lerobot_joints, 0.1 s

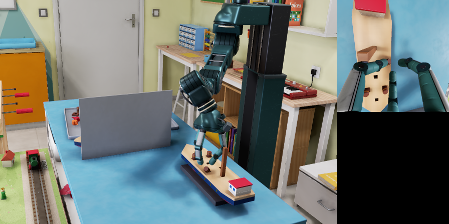R joints -59 68 42 38 -103 81, 348 578 107, 16 23 -96, 95 -28 9, 29, tips 0 -23 152, 20 11 152, -19 11 153. Torso joints 541. Base. Camera 690 1544 624, -21 -92 -34, -98 21 3
{"j1.pos": -59.4, "j2.pos": 67.7, "j3.pos": 42.4, "j4.pos": 38.3, "j5.pos": -102.7, "j6.pos": 81.0, "grip.pos": 19, "thumb_x.pos": 0.0, "thumb_y.pos": -23.0, "thumb_z.pos": 152.2, "index_x.pos": 19.7, "index_y.pos": 11.3, "index_z.pos": 152.2, "middle_x.pos": -19.4, "middle_y.pos": 11.2, "middle_z.pos": 152.7, "t1.pos": 541.0, "forward.pos": 0.0, "left.pos": 0.0, "turn_left.pos": 0.0}

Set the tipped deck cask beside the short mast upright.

{"j1.pos": -60.7, "j2.pos": 68.9, "j3.pos": 38.7, "j4.pos": 35.7, "j5.pos": -102.8, "j6.pos": 74.2, "grip.pos": 19, "thumb_x.pos": 0.0, "thumb_y.pos": -23.2, "thumb_z.pos": 152.3, "index_x.pos": 20.0, "index_y.pos": 11.0, "index_z.pos": 152.1, "middle_x.pos": -19.3, "middle_y.pos": 11.1, "middle_z.pos": 152.8, "t1.pos": 540.9, "forward.pos": 0.0, "left.pos": 0.0, "turn_left.pos": 0.0}
